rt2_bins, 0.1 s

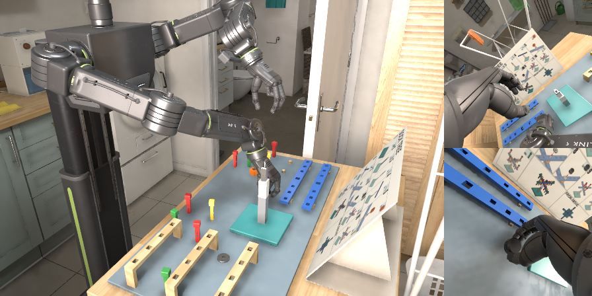R 547 92 881, -20 4 -98, 96 -18 -21, 26, tips 12 20 104, 20 59 105, 6 58 105, -9 35 47, -18 35 43. L 562 23 1180, 0 -1 -100, -100 5 0, 31, tips 13 -17 104, 20 -61 105, 5 -61 105, -8 -34 55, -18 -32 50. Base. Camera 860 -811 1476, -41 80 -43, 89 45 -2

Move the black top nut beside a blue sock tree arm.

0 128 127 126 131 127 128 219 128 128 128 128 128 128 128 128 128 128 128 128 128 128 128 128 128 128 128 128 128 157 128 128 128 128 128 128 128 128 128 128 128 128 128 128 128 128 128 128
